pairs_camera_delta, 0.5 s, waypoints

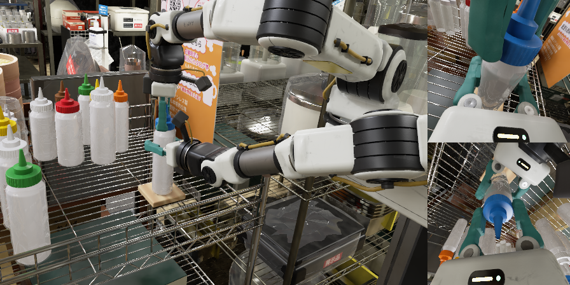R -109 -48 840, -9 91 40, -2 40 -91, 40. L -119 2 871, -69 -24 68, 72 -22 66, 46. Camera 500, 9 -91 -41

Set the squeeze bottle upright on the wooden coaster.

R: position x=+1 y=+2 z=+1 rotation rx=-1.3 ry=+12.9 rz=+5.7 grip=-16 | L: position x=-1 y=+0 z=-1 rotation rx=+0.2 ry=-0.6 rz=-0.2 grip=-16
